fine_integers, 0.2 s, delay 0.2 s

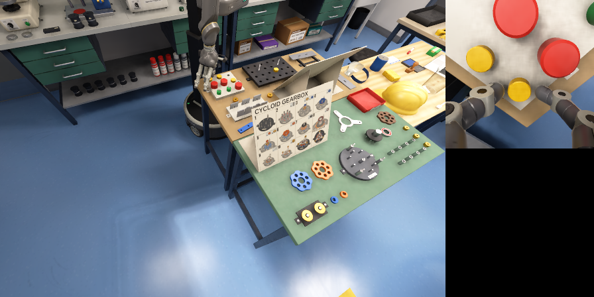R 247 -317 863, -1 0 -100, 28 -96 0, 40, tips 0 -33 176, 30 124 157, 0 31 178, -30 122 160. Base. Camera 908 -1034 1588, -32 43 -84, 77 64 4
24695,-31693,86348,31081,4449,-99,4034,0,-3288,17572,3034,12432,15681,0,3075,17800,-3034,12182,15957,0,0,0

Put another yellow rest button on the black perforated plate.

24704,-31684,86328,31071,4455,-89,2649,0,-2552,17569,3034,12438,15673,0,2292,17801,-3034,12542,15608,6,0,1
